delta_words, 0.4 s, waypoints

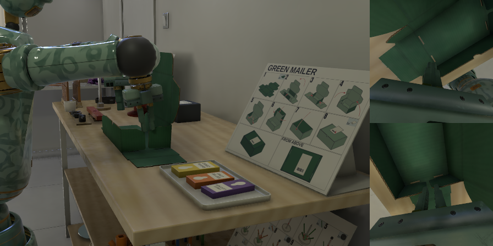R -111 254 1226, 13 99 5, 92 -14 36, 15. L -224 229 1441, 8 99 -12, -40 -7 -91, 0. Base. Camera 332, 0 19 98, 100 0 0

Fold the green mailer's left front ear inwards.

R right 1 down 8 near 1 tipaway 0 open 2 L left 77 down 12 away 23 tipnear 3 cw 38 B500500500
